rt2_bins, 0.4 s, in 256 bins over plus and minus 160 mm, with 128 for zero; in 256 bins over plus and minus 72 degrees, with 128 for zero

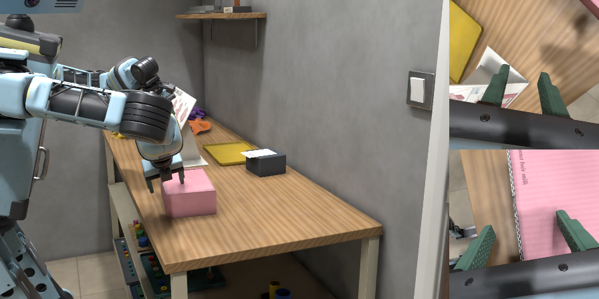R 418 -7 81, 17 57 -80, 98 -1 20, 84. L 476 264 212, 36 12 -93, -85 -38 -38, 40. Base. Camera 216 -1397 572, 26 93 -27, 96 -27 -2

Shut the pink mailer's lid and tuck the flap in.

0 130 117 157 128 128 128 60 130 129 130 132 125 126 162 128 128 128
